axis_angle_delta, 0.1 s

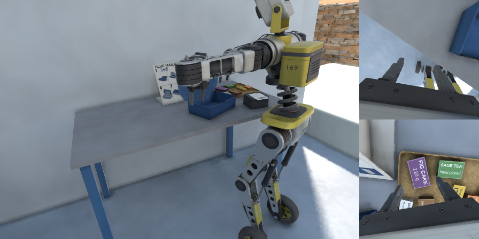R 602 -347 96, 22 -1 -98, -4 -100 0, 78. L 303 277 183, 17 0 -99, 0 -100 0, 70. Base. Camera -431 1036 575, 69 -59 -42, -68 -73 -8

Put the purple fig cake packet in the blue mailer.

right position: 1.2 -0.3 -0.4; rotation: -0.33 -0.93 -0.18 0.4
left position: 0.0 0.0 0.0
base: 0.0 0.0 0.0
